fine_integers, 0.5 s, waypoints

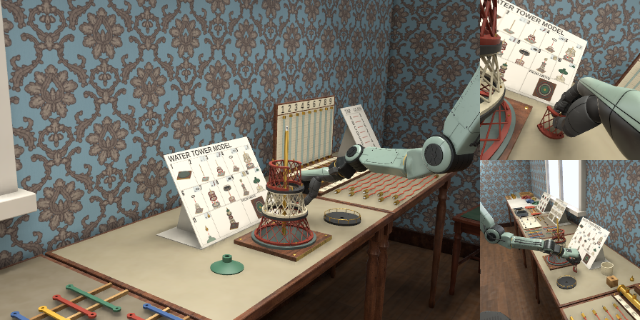R 741 -196 825, 29 19 -94, 95 -18 26, 0, tips 20 48 148, 31 64 149, 8 63 149, -13 48 75. Base. Camera -58 1256 1348, 57 -79 -22, -81 -59 1
74089,-19617,82534,23190,19788,5459,0,1993,4835,14769,3109,6430,14940,769,6342,14923,-1342,4822,7454,0,0,0

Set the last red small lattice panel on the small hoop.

73829,-19792,85731,23187,19786,5462,0,2166,6246,14277,2932,5766,14668,745,5605,14555,-1344,4978,6869,-76,0,0
